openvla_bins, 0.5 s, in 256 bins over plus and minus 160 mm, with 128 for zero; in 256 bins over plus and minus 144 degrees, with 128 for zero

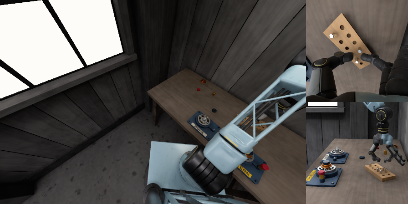R 852 131 831, -1 59 81, 87 -40 30, 19, tips 0 -22 158, 30 123 159, 0 20 160, -30 121 160. Base. Camera 1689, 0 -58 -81

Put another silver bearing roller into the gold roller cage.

135 135 139 128 128 128 31 128 128 128 128 128 128 128 128 128 128 128 128 128 128 128
